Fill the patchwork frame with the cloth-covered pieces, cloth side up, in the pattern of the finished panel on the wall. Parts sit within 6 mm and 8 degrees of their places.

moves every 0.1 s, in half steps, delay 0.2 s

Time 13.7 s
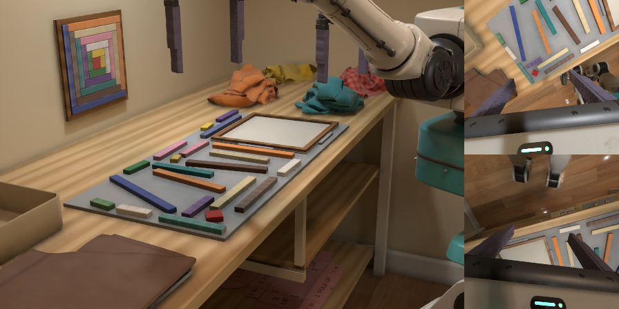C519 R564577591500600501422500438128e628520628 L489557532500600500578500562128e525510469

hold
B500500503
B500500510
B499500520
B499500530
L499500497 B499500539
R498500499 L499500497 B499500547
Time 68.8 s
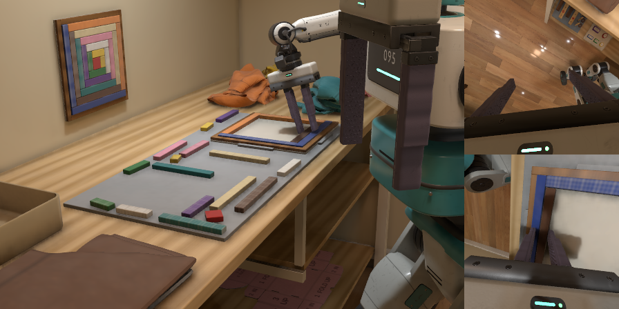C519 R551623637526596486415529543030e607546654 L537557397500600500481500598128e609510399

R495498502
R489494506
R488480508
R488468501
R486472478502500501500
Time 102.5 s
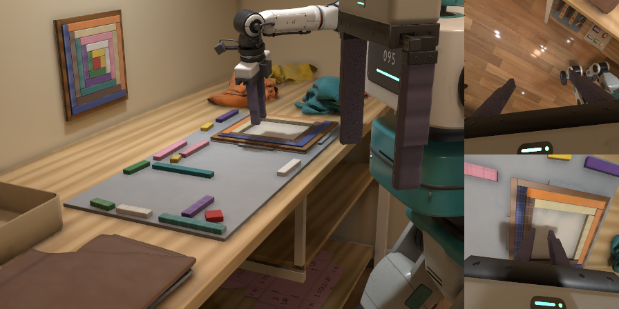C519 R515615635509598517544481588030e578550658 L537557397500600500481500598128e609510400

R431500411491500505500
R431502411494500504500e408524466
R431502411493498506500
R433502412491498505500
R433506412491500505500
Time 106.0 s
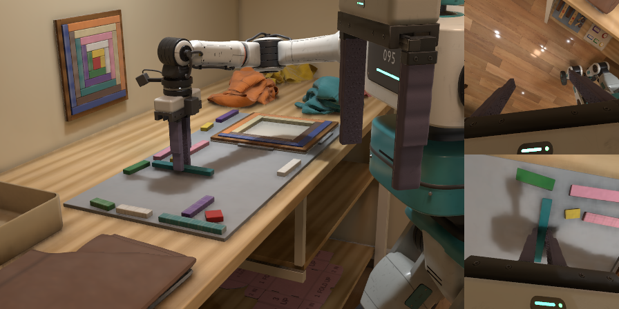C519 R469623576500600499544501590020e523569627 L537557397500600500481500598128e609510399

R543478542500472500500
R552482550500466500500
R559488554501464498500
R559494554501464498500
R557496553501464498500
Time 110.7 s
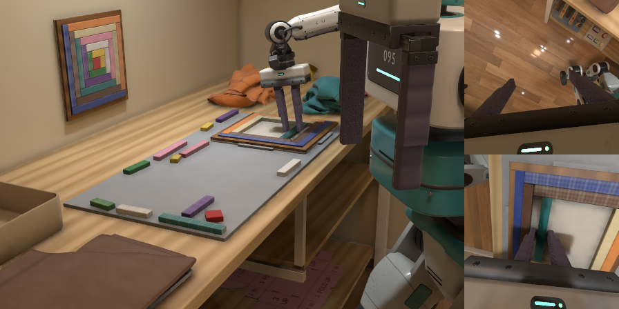C519 R541624642517598491412519544030e604543655 L537557397500600500481500598128e609510400

R517498492496500489500
R526500488
R526500488
R518500490e521504497
R508502497e512506499
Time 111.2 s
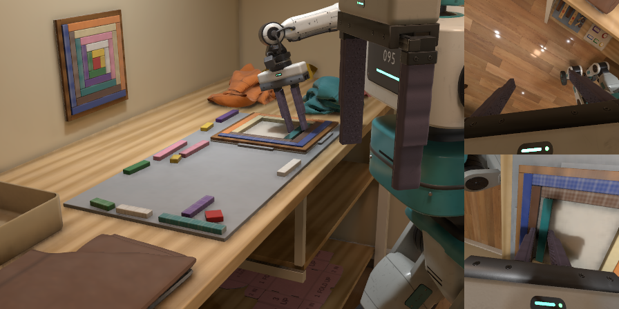C519 R545623640526596487415529543030e599543656 L537557397500600500481500598128e609510400

hold
R503500499
hold
R500500500
R495498502
R490494507
R488480508
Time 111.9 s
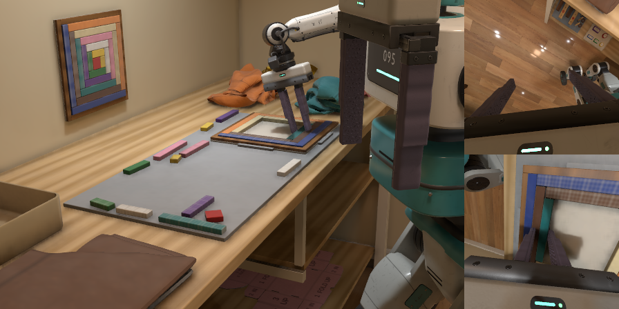C519 R546623639526596487415529543030e602543655 L537557397500600500481500598128e609510400

R487468500
R484472477499508502500
R479482451501516503500
R473488426503524503500
R466492407503528503500
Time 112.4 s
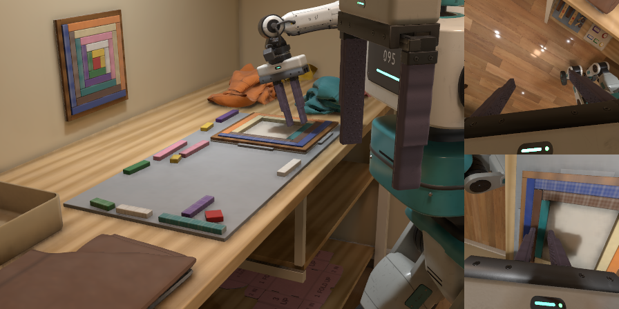C519 R543618638525596486416529545030e600543656 L537557397500600500481500598128e609510400

R464494402502530505500
R464496402504532506500
R464496402505534504500
R464496402503532503500
R463496404503532503500
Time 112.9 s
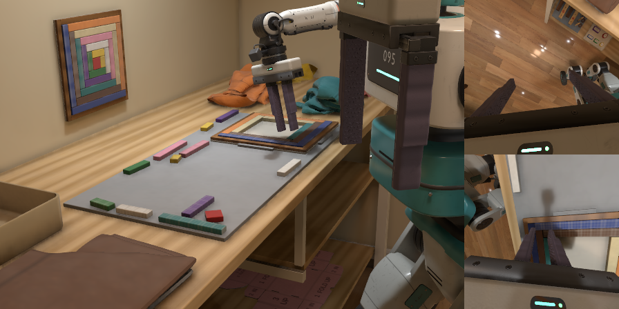C519 R534616614517597484429523567030e589546658 L537557397500600500481500598128e609510400

R463498404503532503500
R463498404503532503500
R464498402503532503500
R463498404505532503500e383534457
R463500404505532503500e384530442
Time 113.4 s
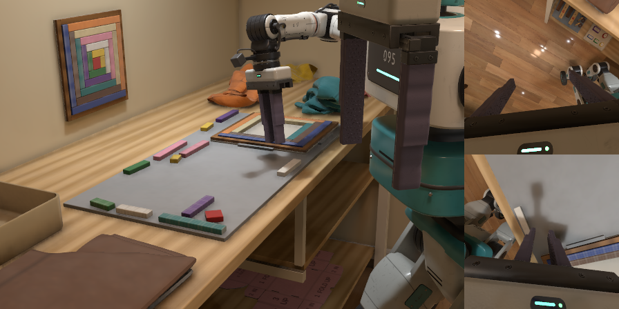C519 R524615587509598484452518586030e564555656 L537557397500600500481500598128e609510400

R463500404505532503500
R465502403504532502500
R465502405504532502500
R465500405504532502500
R465502405506532501500
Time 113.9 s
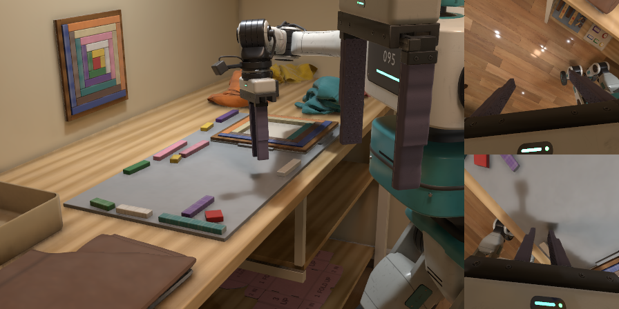C519 R513615560503599488479512597030e532564638 L537557397500600500481500598128e609510400

R463502404506530501500
R465504405504530500500
R465504405504530502500
R465504405504530502500
R465504405504530500500
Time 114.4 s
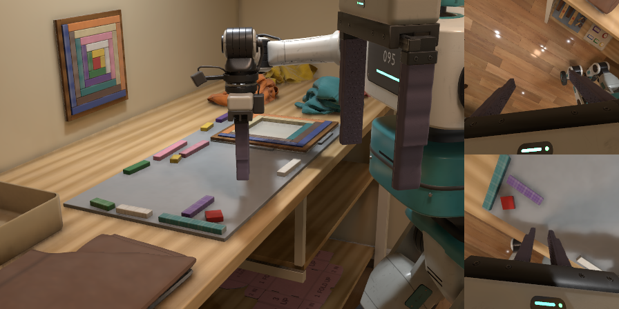C519 R503615533500600493509507599030e512566610 L537557397500600500481500598128e609510400

R463504404504530500500
R466506407504530500500
R472506423502526501500
R478506443500518500500
R487504472500510500500
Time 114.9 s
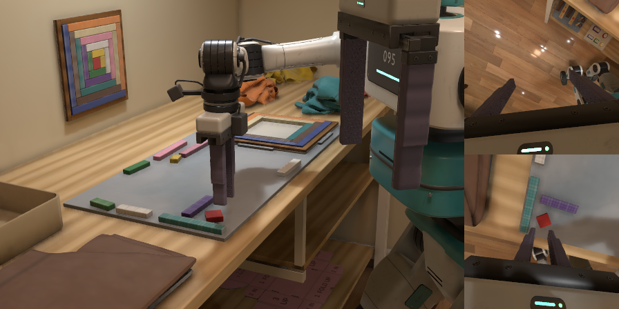C519 R494616507500600500537501593030e506564580 L537557397500600500481500598128e609510400

R495502491
hold
hold
R496522498
R495544496
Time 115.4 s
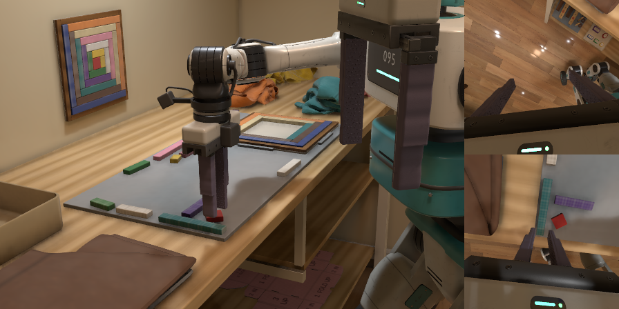C519 R491617499500600500545500589030e507563571 L537557397500600500481500598128e609510400

R497542497
R499526497
R500512500
hold
hold
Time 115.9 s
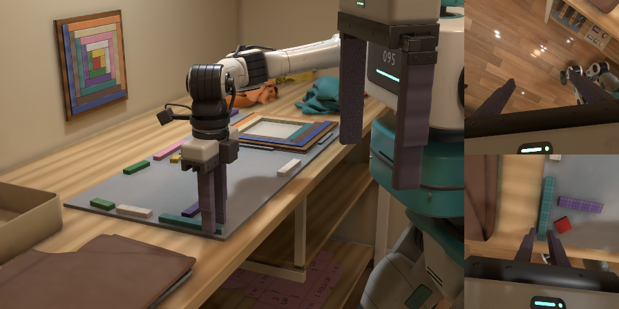C519 R490625498500600500545500589030e508567571 L537557397500600500481500598128e609510400

R500500500498500499484
hold
hold
R503500499
hold
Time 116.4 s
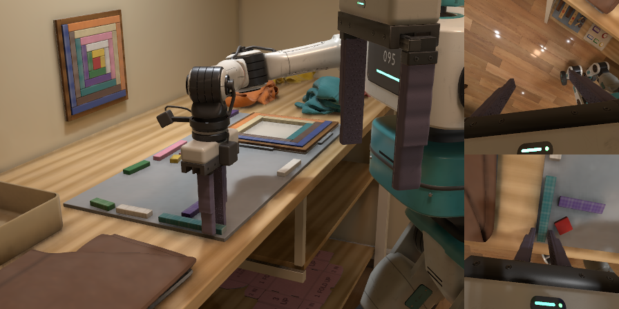C519 R490626498500600499545500589030e508567571 L537557397500600500481500598128e609510400

R500500500
R500500500500500500491
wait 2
R500480500
R500462504
R507462523
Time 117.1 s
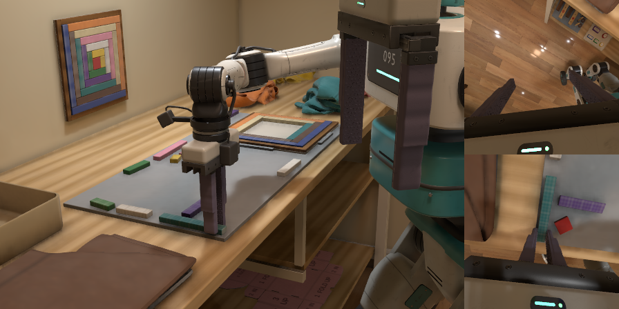C519 R490625498500600500545500589020e508568571 L537557397500600500481500598128e609510400

R513472548
R521480574e495482573
R529484590e500476595
R532490598e509488601
R533496601e516496595
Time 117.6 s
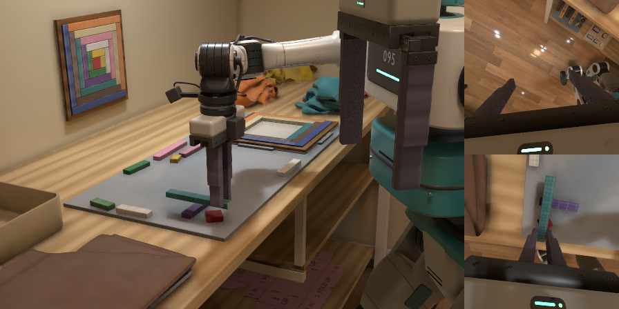C519 R494617511499600499545501589020e506563582 L537557397500600500481500598128e609510400

R533498601
R531496600
R533496601
R533498601
R531500600
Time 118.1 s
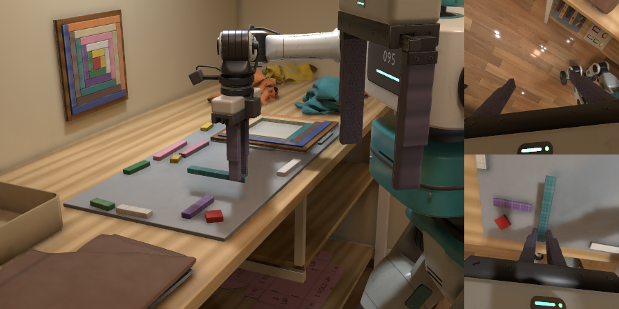C519 R503615538500600499545501589020e512562610 L537557397500600500481500598128e609510400

R531500600
R532500598
R532500598
R531502600
R531502600
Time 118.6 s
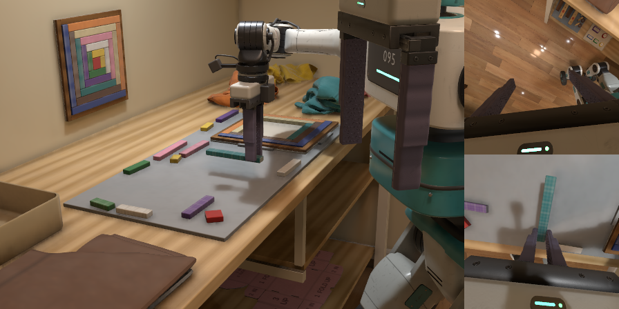C519 R512615566500600499545501589020e529561636 L537557397500600500481500598128e609510400

R532502598
R532502598502500501500
R531504600
R531504600
R531504600
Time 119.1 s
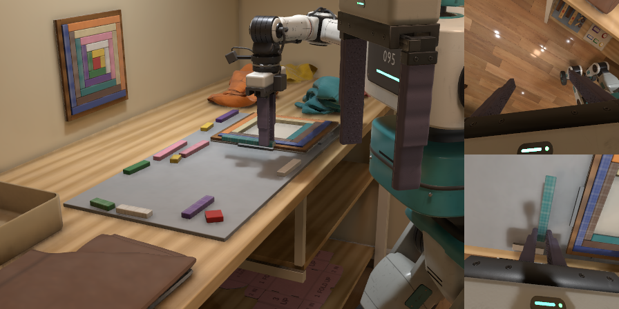C519 R520616594499600499545501589020e560556655 L537557397500600500481500598128e609510400

R531506600
R532506598
R531506596e594484488
R525506580e568492487
R517506559e544494490
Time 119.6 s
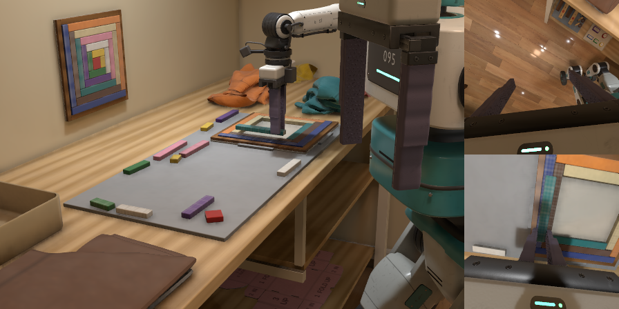C519 R529617621500600499545501589020e593548658 L537557397500600500481500598128e609510400

R510504531
R504502511
hold
hold
hold
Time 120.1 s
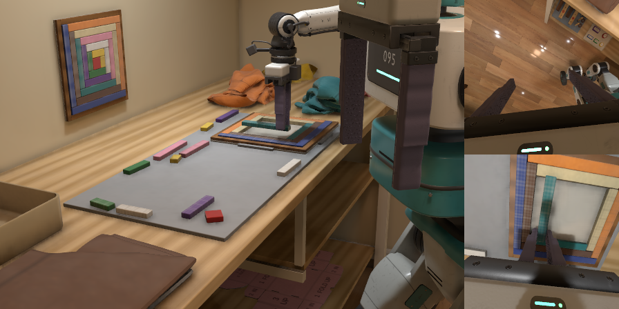C519 R532619632500600500545500589020e604546655 L537557397500600500481500598128e609510400

hold
R498500499
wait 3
R503508499496500494500
R503516497494500489500
R497514501495500491500
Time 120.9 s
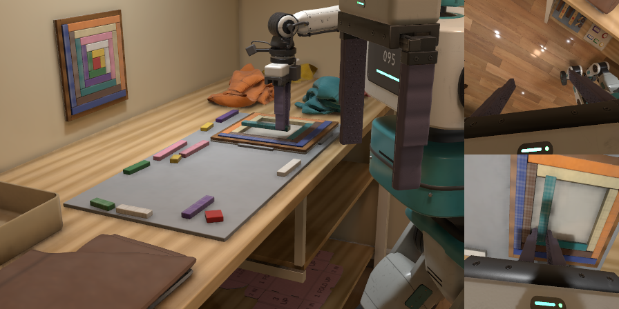C519 R532619632500600500545500589020e604546655 L537557397500600500481500598128e609510400

R494508504499500497500
R497512503504500506500
R498520499506500511510
R500518500505500509500
R503510499
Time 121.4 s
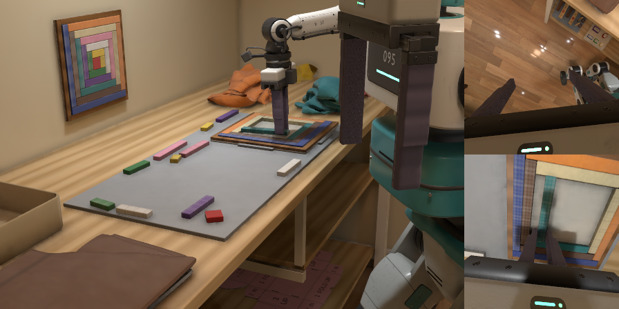C519 R532622632504600498545500589020e601546656 L537557397500600500481500598128e609510400

hold
hold
hold
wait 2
R489498506492500503500
R477498511485500509500
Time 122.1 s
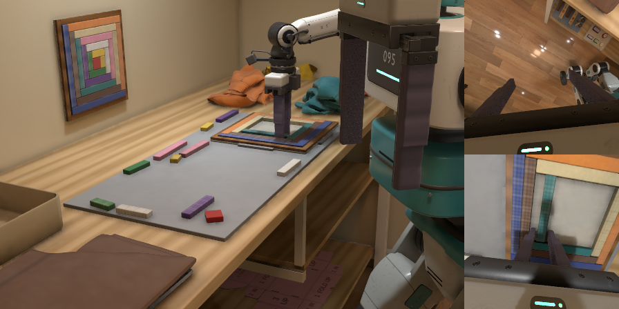C519 R532625632500600500545500589030e603546656 L537557397500600500481500598128e609510400

R474498512482500510500
R474496512482500510500
R474496512482500510500
R474496512483500508500
R473496512483500508500
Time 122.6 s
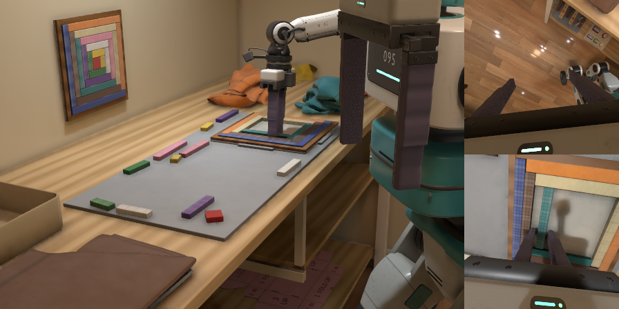C519 R527624635494599487545514588030e605547655 L537557397500600500481500598128e609510400

R475496506485500509500
R478498490490500507500
R480500476e487512505
R487500476
R492500483
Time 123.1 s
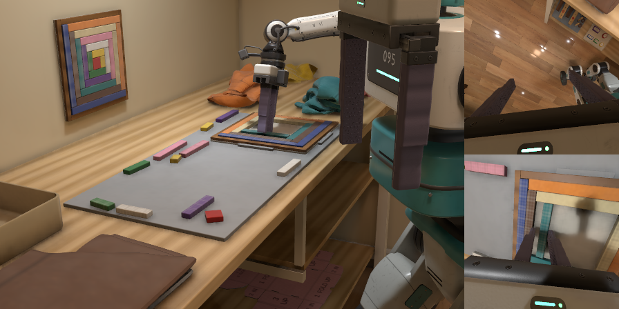C519 R520623636487595473543530585030e604549656 L537557397500600500481500598128e609510400

hold
R498500495
hold
hold
R502498501
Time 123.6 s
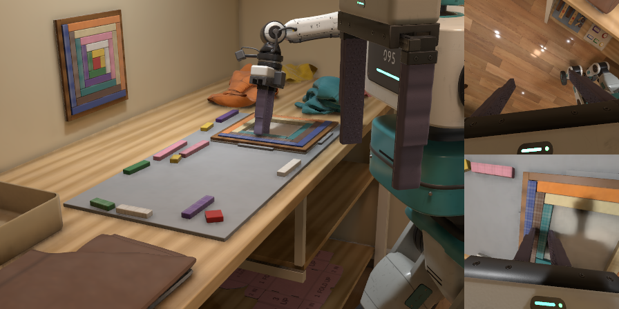C519 R518623632487596474543529585031e602550656 L537557397500600500481500598128e609510399

R506494507
R506480511
R504468511500498500500
R490472502503490499500
R475484493503482497500
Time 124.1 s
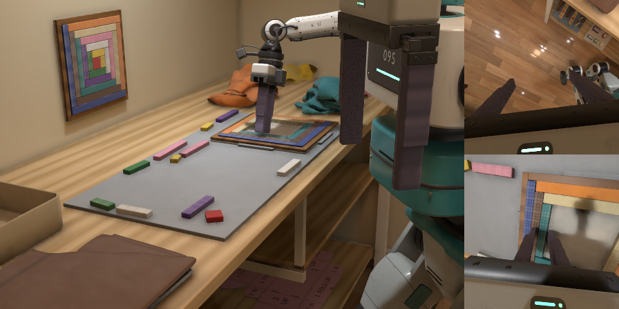C519 R519621634486595473543530585030e603550656 L537557397500600500481500598128e609510399

R463490485503472497500
R455492484505466498500
R451494482507464499500
R451494482507462499500
R451494482506462501500
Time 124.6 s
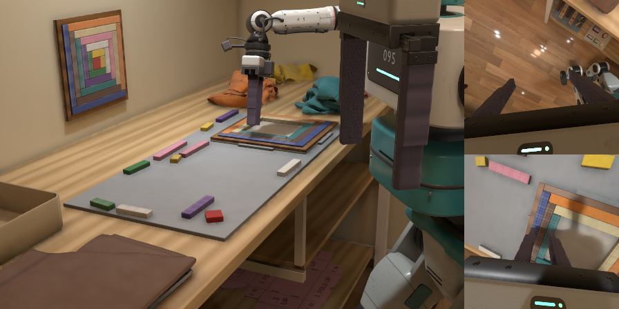C519 R512616632493597475525526593030e591551658 L537557397500600500481500598128e609510399

R451496482506464501500
R451498482508464502500
R454498481508464502500
R453498483508464502500
R451500482507464503500
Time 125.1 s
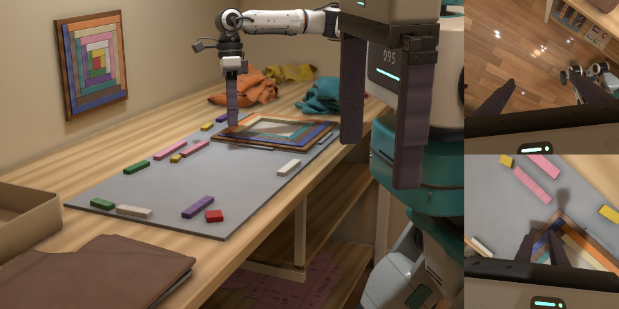C519 R498615627502598480490520598030e570554657 L537557397500600500481500598128e609510399

R451500482505462503500
R451500482505462503500
R451502482506464505500
R451502482506464505500
R451502482506464505500
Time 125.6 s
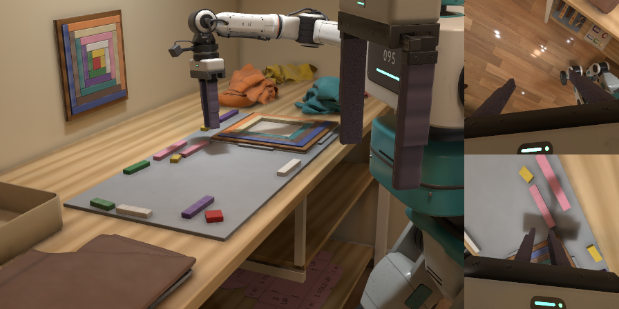C519 R485614622506599488456513589030e552557652 L537557397500600500481500598128e609510399

R451504482506464505500e455500473
R451506482506464507500e459494475
R451506482504464506500e462500472
R453506483504464506500e462502472
R453508483504464506500
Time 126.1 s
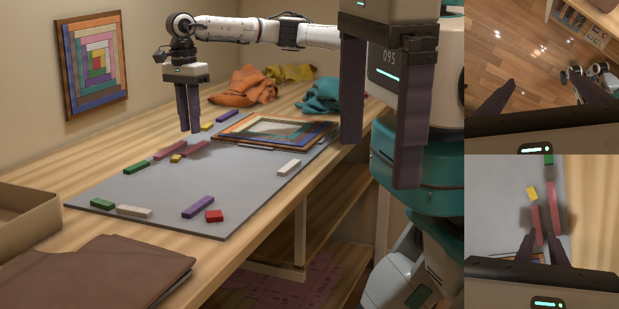C519 R471615616504600496427506568030e538558644 L537557397500600500481500598128e609510400

R460506486504470506500
R472506489502478505500
R485504495501488503500
hold
R500500500
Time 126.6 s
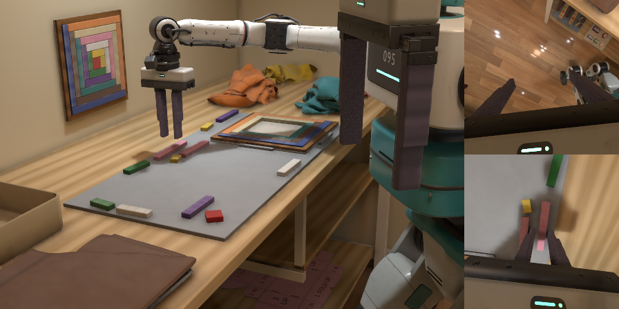C519 R460617612500600499410501544030e530558637 L537557397500600500481500598128e609510400

hold
R500504500
R502524501
R502542501
R502540501
